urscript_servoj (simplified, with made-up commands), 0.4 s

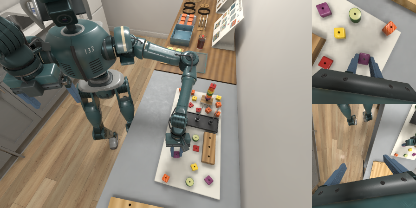R joints 140 7 -108 71 -41 98 -121, 417 -2 1292, 0 0 -100, 0 100 0, 110. L joints 73 67 -89 93 -105 54 20, 527 383 901, 37 -6 -93, -17 -98 0, 31. Torso joints 436. Base. Camera 742 250 1659, -57 9 -81, 18 98 -1
right: servoj([2.4373, 0.1279, -1.8860, 1.2454, -0.7103, 1.7107, -2.1043])
right: rq_move(0)
left: servoj([1.2770, 1.1773, -1.5581, 1.6243, -1.8345, 0.9512, 0.3452])
left: rq_move(184)
set_torso([0.436])
set_base([0.000, 0.000, 0.0000])

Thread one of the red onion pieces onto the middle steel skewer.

left: servoj([1.3500, 1.4215, -1.4784, 1.7874, -1.6510, 1.0702, 0.0607])
left: rq_move(192)
set_base([0.000, 0.000, 0.0003])
